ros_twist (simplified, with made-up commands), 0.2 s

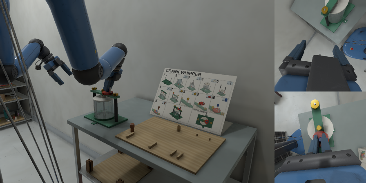R 488 77 187, 0 44 -90, 100 -2 -1, 13. L 393 328 225, 50 -30 -81, -83 -44 -35, 94. Base. Camera -197 -711 453, 74 62 -27, 65 -76 0

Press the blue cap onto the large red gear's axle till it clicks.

right_twist: {linear: {x: 0.000, y: 0.000, z: 0.015}, angular: {x: 0.00, y: 0.00, z: 0.00}}
right_gripper: {position: 0.000}
left_twist: {linear: {x: 0.000, y: 0.000, z: 0.000}, angular: {x: 0.00, y: 0.00, z: 0.00}}
left_gripper: {position: 0.094}
cmd_vel: {linear: {x: 0.000, y: 0.000}, angular: {z: 0.00}}
